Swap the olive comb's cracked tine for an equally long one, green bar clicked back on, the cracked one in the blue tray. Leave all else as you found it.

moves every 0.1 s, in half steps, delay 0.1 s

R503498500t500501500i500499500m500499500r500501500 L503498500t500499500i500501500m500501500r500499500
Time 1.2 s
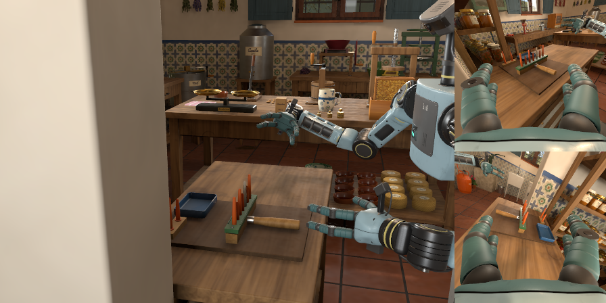C516 R545595639463507407413461531112t519434631i519566631m481566631r481434631e631613657 L559602476446507584584509553112t519566631i519434631m481434631r481566631e660611452

R506500494503502497500t500512500i500488500m500488500r500512500 L492498514t500488500i500512500m500512500r500488500
R511502486507504493500 L476494538t500488500i500512500m500512500r500488500
R518504476511508489500t500511499i500489499m500489499r500511499 L454492567497500500500t500489500i500511500m500511500r500489500
R521506470515510487500t500511499i500490499m500490499r500510499 L440488590496502499500t500489500i500511500m500511500r500489500
R522506466517510486500t500512500i500489500m500489500r500511500 L432488604493502499500t500489500i500511500m500511500r500489500
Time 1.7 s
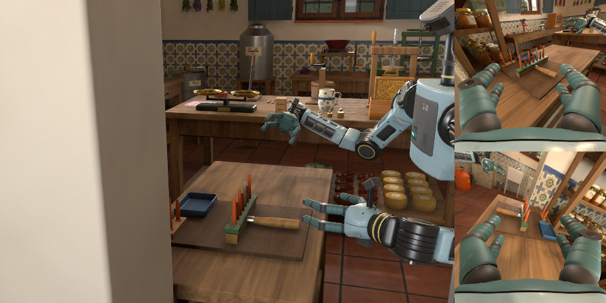C516 R546595637462511408413463532092t519446631i519554631m481554631r481446631e633614657 L555601481446507584584509553092t519554631i519445631m481445631r481555631e658611451

R524508464518510484500t500513500i500488500m500488500r500512500 L431486611493502499500t500489500i500511500m500511500r500489500
R524506464517510483500t500513500i500488500m500488500r500512500 L432488615490502499500t500489500i500511500m500511500r500489500e423478467
R525506466517510483500t500512500i500488500m500488500r500512500 L435488618489502497500t500490500i500511500m500511500r500489500
R525506466515510484500t500512500i500488500m500488500r500512500 L441488621486502497500t500496500i500509500m500509500r500491500
R522506466515510484500t500512500i500488500m500488500r500512500 L444488621484504496500t500496500i500505500m500505500r500495500
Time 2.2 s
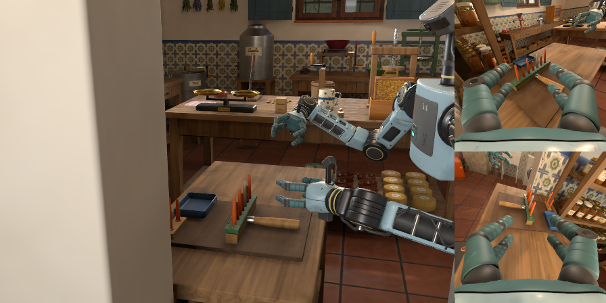C516 R551597629456529415411470535053t519467631i519536631m481536631r481464631e641615659 L539599507449514585586511550057t519536631i519462632m481462632r481538632e643609446

R522506466515512484500t500512500i500488500m500488500r500512500 L448488622480504495500
R522508466517510483500t500512500i500488500m500488500r500512500 L451490622479506493500t500490498i500513498m500513498r500487498
R524508464517510483500t500512500i500488500m500488500r500512500 L456490625476506493500t500498499i500503499m500503499r500497499
R524506464518510484500t500505500i500487500m500487500r500513500 L462490628472508492500t500502500i500499500m500499500r500501500
R524506464517510483500t500505500i500492500m500492500r500508500 L469492629466510492500
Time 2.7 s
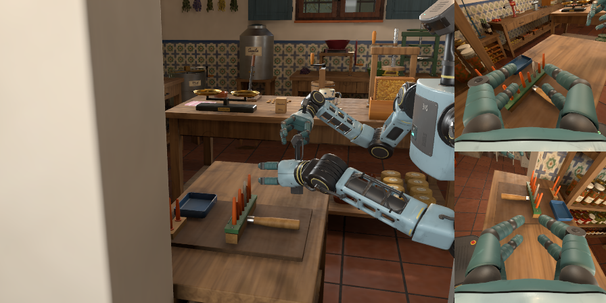C516 R555599622454545423411477539017t519486631i519519631m481519631r481481631e646614661 L529598534454528584589514544042t519530630i519471631m481471631r481529631e618601445

R522506466515510484500t500503500i500494500m500494500r500506500 L475492629462510491500
R522506466515510484500t500505498i500493497m500493497r500507497 L482492625460512489500
R524506464517510486500t500514494i500479490m500479490r500521490 L492494617456512488500
R524506464518510484500t500505498i500491497m500491497r500509497 L501494607456512488500
R524506464517512483500t500509496i500486493m500486493r500515493 L510496593455514486500
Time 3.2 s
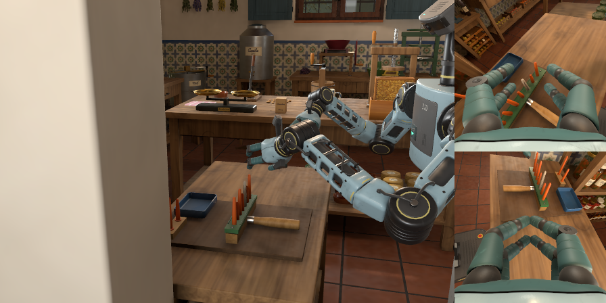C516 R559601615455559433412482544000t519494629i519506628m481506629r481494629e647611665 L524598560464554576593518532049t519533631i519467631m481467631r481533631e593598463

R524506464517512483500t500496502i500504502m500504502r500496502 L515498582456514488500
R524506464515512484500i500505502m500505502r500495502 L519500572456514488500
R524506464517510483500t500496502 L525500561456514488500
R522506463517510483500 L530502552456514488500
R522506463517510483500m500501501r500499501 L534502542456514488500
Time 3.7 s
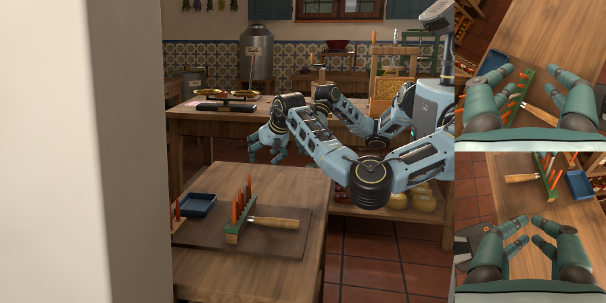C516 R563603608457571444414487549003t519490631i519509630m481510631r481491631e644607668 L528598575476576560597517517050t519533631i519467631m481467631r481533631e579588483

R522506463515510484500 L536504535456514488500
R522506463517510486500 L539504529456514488500
R522506463518510484500 L540504525456514488500
R522506463517510483500 L541506518456514488500
R522506463517510483500 L541506512456514488500
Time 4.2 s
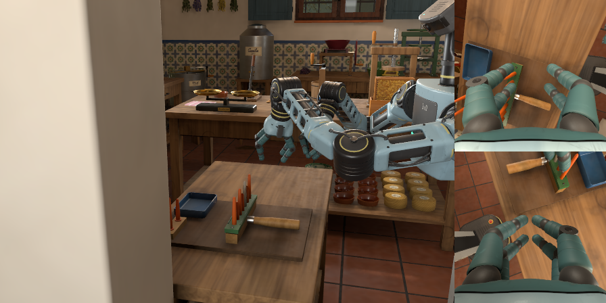C516 R568605601463582457416491554004t519489631i519510631m481511631r481489631e634603667 L535600582488593534599512502050t519533631i519467631m481467631r481533631e574577500

R519506466515510484500 L541506509457512486500
R517504472514510486500e449490478 L538506507457512486500e508456572
R512504479510506490500e464486488 L533506504466510489500e509460556
R510502484506504494500e479482499 L523502503479506493500e505470532
Re490486504 L514500500e502484513
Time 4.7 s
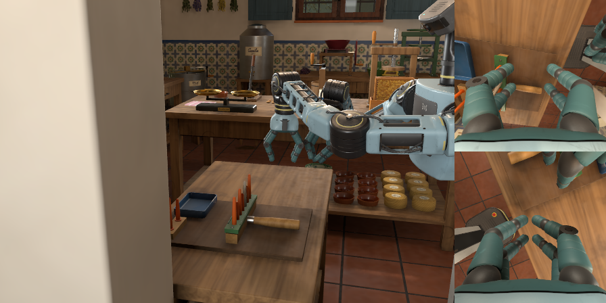C516 R571607595470590469420494559004t519489631i519510631m481511631r481490631e623602663 L544602584499600502600501490050t519533631i519467631m481467631r481533631e575568515

hold
hold
hold
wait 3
R504498496 L504498496
hold
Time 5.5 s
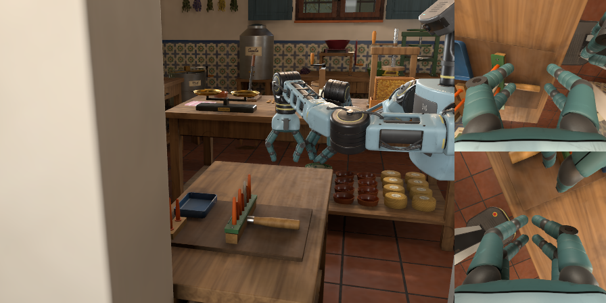C516 R572607594470591469420494560004t519489631i519510631m481511631r481490631e622600664 L545602584500600500599500490050t519533631i519467631m481467631r481533631e575566516

hold
hold
hold
B502503499
B507511495
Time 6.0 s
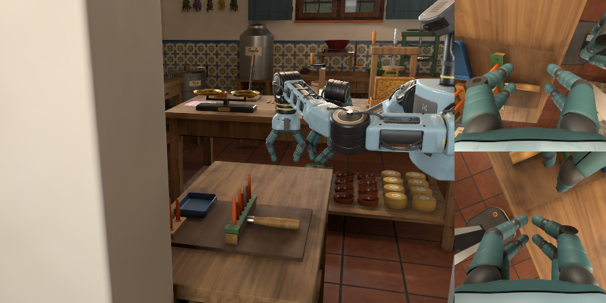C516 R572607594470590469420494560004t519489631i519510631m481511631r481490631e622600664 L545602584500600500599500490050t519533631i519467631m481467631r481533631e575566516

B514523490
B521534485
B527543482
L498500493 B531549480
B533553478
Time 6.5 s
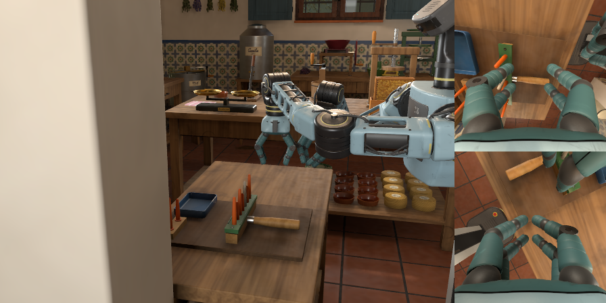C516 R562607583469591471423494564004t519489631i519510631m481511631r481490631e616600652 L534602574500600500599500485050t519533631i519467631m481467631r481533631e563567507

B534553477
B533552477
B530548479
B526541482
B520532486
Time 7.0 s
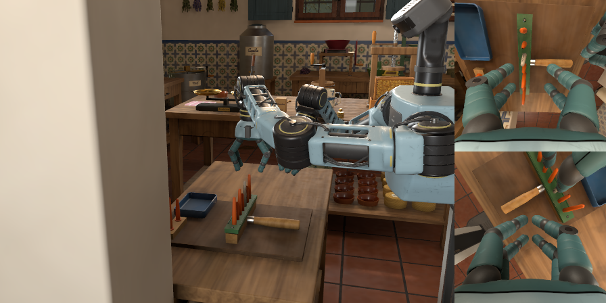C516 R544607566467591474429494570004t519489631i519510631m481511631r481490631e604600631 L516602560500600500597500477050t519533631i519467631m481467631r481533631e539566490

B514523491
B507511495
hold
hold
hold
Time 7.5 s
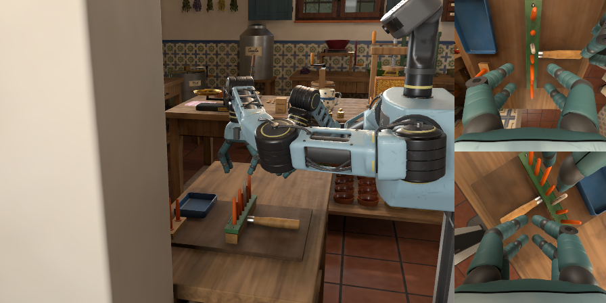C516 R538607562466591475430494571004t519489631i519510631m481511631r481490631e598600624 L510602556500600500597500474050t519533631i519467631m481467631r481533631e529566485

hold
hold
hold
hold
hold
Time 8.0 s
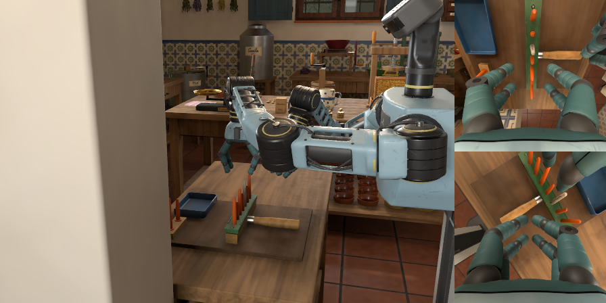C516 R539607562466591474430494571004t519489631i519510631m481511631r481490631e598600624 L510602556500600500597500475050t519533631i519467631m481467631r481533631e530566485

R500520492 L506522494
R494544483 L508548491
R493562476 L507576490
R491568475 L506590491
R494572475 L503600494
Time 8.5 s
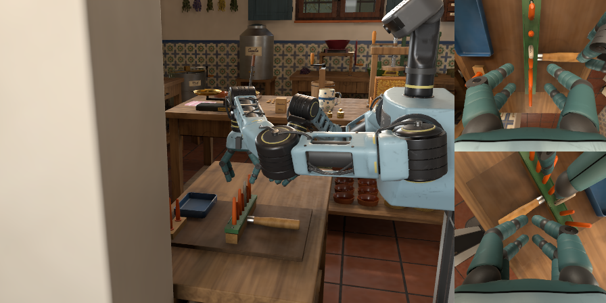C516 R538613560466591474430494571004t519489631i519510631m481511631r481490631e600602623 L511608556500600500597500474050t519533631i519467631m481467631r481533631e529570483

R493572476 L504600496
R494572475 L503590497
R493570476 L503574497
R494566477 L501558499
R496558482 L501546499
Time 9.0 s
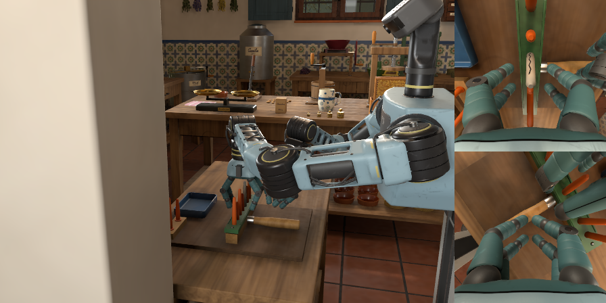C516 R535630555466591474430494571004t519489631i519510631m481511631r481490631e603608620 L512629556500600500597500474050t519533631i519467631m481467631r481533631e530580481

R498548487 L501528499
R500538494
R501532496 L503502497
R501534499t499500500
R500532503
